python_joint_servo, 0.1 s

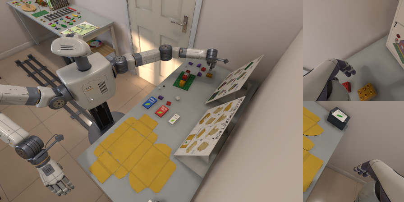R joints 1 136 -12 124 102 -25 38, 463 -377 131, 0 0 -100, 100 0 0, 96, tips 15 -12 123, 21 106 124, 4 106 125, -13 107 122, -28 104 102. L joints 87 74 -78 44 47 -87 77, 427 831 72, 0 1 -100, 31 -95 0, 71, tips 15 -5 124, 23 -89 125, 6 -93 125, -10 -40 67, -22 -39 60. Torso joints 498. Base. Camera 882 -186 930, -48 40 -78, 66 75 -2
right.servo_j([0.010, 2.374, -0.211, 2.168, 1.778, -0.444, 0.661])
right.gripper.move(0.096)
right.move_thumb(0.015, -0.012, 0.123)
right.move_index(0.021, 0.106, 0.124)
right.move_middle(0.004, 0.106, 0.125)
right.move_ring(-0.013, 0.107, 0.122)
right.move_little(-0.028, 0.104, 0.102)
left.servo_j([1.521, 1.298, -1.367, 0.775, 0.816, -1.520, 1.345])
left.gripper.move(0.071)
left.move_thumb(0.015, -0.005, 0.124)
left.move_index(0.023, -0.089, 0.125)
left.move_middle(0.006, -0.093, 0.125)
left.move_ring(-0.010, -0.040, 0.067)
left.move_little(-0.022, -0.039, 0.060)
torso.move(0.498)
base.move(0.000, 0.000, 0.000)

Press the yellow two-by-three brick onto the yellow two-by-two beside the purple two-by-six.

right.servo_j([0.007, 2.376, -0.212, 2.169, 1.775, -0.441, 0.665])
left.servo_j([1.531, 1.300, -1.410, 0.771, 0.846, -1.507, 1.352])
left.gripper.move(0.052)
left.move_thumb(0.015, -0.013, 0.124)
left.move_index(0.023, -0.078, 0.125)
left.move_middle(0.006, -0.081, 0.125)
left.move_ring(-0.010, -0.040, 0.066)
torso.move(0.499)
